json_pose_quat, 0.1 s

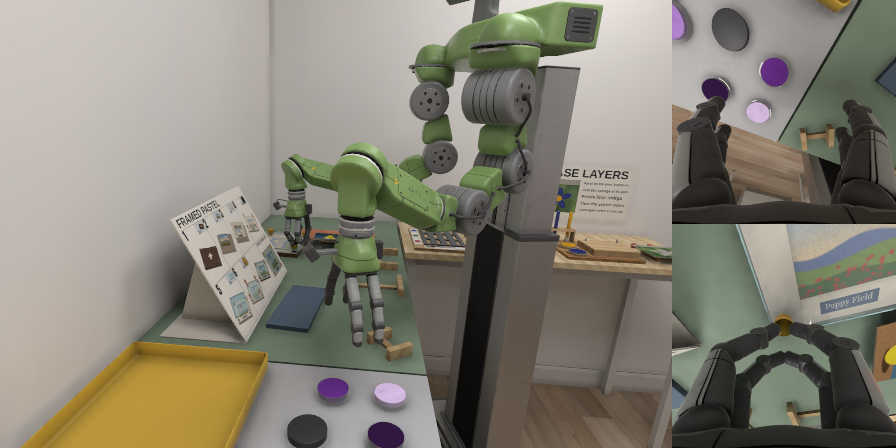R 454 -306 54, -5 3 -100, -52 -86 0, 9, tips 18 -11 144, 18 14 145, -18 5 142, -18 -5 142. L 409 394 139, 0 0 -100, 17 -98 0, 126, tips 18 74 147, 18 -74 147, -18 -74 147, -18 74 147. Base. Camera 549 1036 478, -16 -95 -26, -99 15 4
{"right": {"position": [0.454, -0.306, 0.054], "rotation": [0.009, -0.963, 0.268, 0.031], "gripper": 0.009, "thumb": [0.018, -0.011, 0.144], "index": [0.018, 0.014, 0.145], "middle": [-0.018, 0.005, 0.142], "ring": [-0.018, -0.005, 0.142]}, "left": {"position": [0.409, 0.394, 0.139], "rotation": [0.000, -0.996, -0.087, -0.002], "gripper": 0.126, "thumb": [0.018, 0.074, 0.147], "index": [0.018, -0.074, 0.147], "middle": [-0.018, -0.074, 0.147], "ring": [-0.018, 0.074, 0.147]}, "base": [0.000, 0.000, 0.000]}

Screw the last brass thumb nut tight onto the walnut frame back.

{"right": {"position": [0.459, -0.299, 0.045], "rotation": [0.020, -0.879, 0.475, 0.034], "gripper": 0.000, "thumb": [0.018, 0.009, 0.134], "index": [0.018, -0.019, 0.126], "middle": [-0.018, -0.017, 0.128], "ring": [-0.018, 0.016, 0.129]}, "left": {"position": [0.411, 0.394, 0.139], "rotation": [0.001, -0.996, -0.087, -0.001]}}
